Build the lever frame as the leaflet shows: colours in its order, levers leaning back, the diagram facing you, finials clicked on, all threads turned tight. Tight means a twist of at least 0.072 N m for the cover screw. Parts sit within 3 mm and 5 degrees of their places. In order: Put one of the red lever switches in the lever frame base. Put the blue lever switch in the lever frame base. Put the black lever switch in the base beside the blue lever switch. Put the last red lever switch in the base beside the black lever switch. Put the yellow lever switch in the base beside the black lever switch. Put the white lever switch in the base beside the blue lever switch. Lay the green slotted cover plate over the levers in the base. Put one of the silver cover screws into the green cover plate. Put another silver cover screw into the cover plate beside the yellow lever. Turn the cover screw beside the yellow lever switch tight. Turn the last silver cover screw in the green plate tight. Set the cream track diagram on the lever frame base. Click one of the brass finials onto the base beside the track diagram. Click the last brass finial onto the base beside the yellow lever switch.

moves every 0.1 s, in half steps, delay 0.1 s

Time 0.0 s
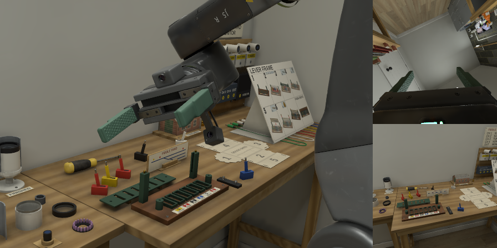C516 R487539374460519410581462456110e547462370

hold
B500499503
B502496511
B503492522
B505487533
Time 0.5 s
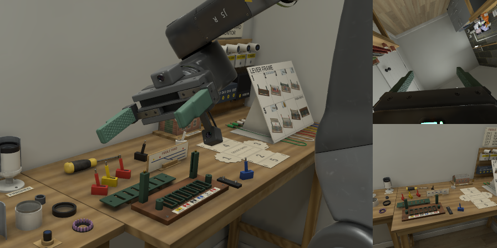C516 R487539372462519409582462458110e547462370

B507484543
B508481552
B510478560
B511476567
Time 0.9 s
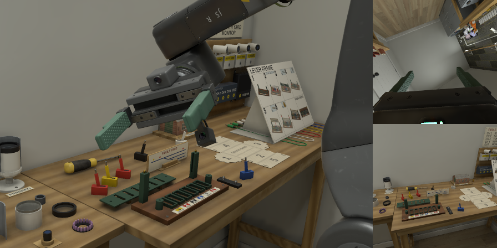C516 R489539367475519405588462470110e548462373

B512474572
B512473575
R502500501 B513472577
B513472577
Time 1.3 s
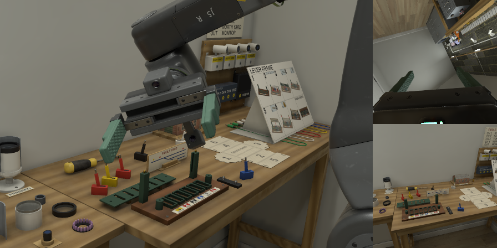C516 R494539359497519402592463490110e550462378

B512473576
B512474573
B511475568
B510477562
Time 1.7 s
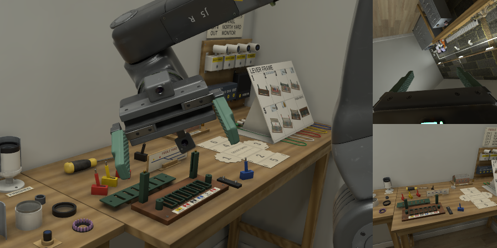C516 R501539353520519404592462511110e551462384

B509480555
B507484546
B505487537
B504490527
